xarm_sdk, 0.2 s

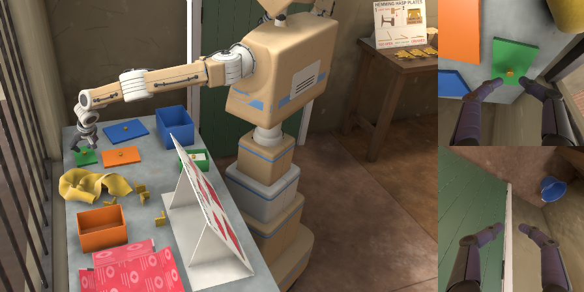R 396 -394 241, 48 0 -88, 4 100 2, 26, tips 0 -22 146, 0 21 147. L 484 576 53, 42 -8 -90, 18 98 0, 27, tips 0 22 146, 0 -22 147. Base. Camera -713 1222 1018, 50 -63 -59, -76 -65 5
right.set_servo_cartesian([396.1, -394.4, 241.1, 178.6, 28.5, 177.1])
right.set_gripper_position(179)
right.move_thumb(0.0, -21.9, 146.4)
right.move_index(0.0, 21.2, 146.9)
left.set_servo_cartesian([484.3, 575.7, 52.6, -179.9, 25.5, 169.9])
left.set_gripper_position(181)
left.move_thumb(0.0, 21.8, 146.3)
left.move_index(0.0, -21.6, 146.6)
base.move(0.0, 0.0, 0.0)

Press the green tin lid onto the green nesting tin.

right.set_servo_cartesian([396.2, -394.0, 241.0, 178.6, 28.5, 177.1])
right.set_gripper_position(178)
right.move_thumb(0.0, -21.6, 146.0)
right.move_index(0.0, 21.1, 146.9)
left.set_servo_cartesian([485.4, 575.2, 50.2, -180.0, 25.9, 169.9])
left.set_gripper_position(184)
left.move_thumb(0.0, 22.1, 146.5)
left.move_index(0.0, -21.9, 146.7)
base.move(0.1, -0.1, 0.0)
